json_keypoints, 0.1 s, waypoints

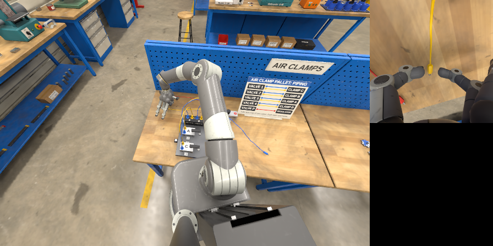R 693 146 40, -7 0 -100, -75 66 5, 27, tips 0 -26 158, 30 125 157, 0 24 160, -30 125 157. Base. Camera 7 144 890, 51 -10 -85, -19 -98 0
{"arm": {"points": [701.1, 145.7, 159.4, 710.7, 130.3, 38.5, 675.6, 161.1, 40.8], "thumb": [0.0, -26.1, 157.9], "index": [30.3, 124.7, 156.8], "middle": [0.0, 24.0, 160.0], "ring": [-30.3, 124.6, 156.9]}, "base": [0.0, 0.0, 0.000]}

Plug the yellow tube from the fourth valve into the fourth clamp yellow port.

{"arm": {"points": [695.0, 141.2, 133.3, 703.1, 123.6, 12.6, 668.4, 154.4, 14.7], "thumb": [0.0, -26.4, 158.1], "index": [30.3, 124.5, 157.5], "middle": [0.0, 23.7, 159.9], "ring": [-30.3, 124.6, 157.0]}, "base": [0.0, 0.0, -0.001]}
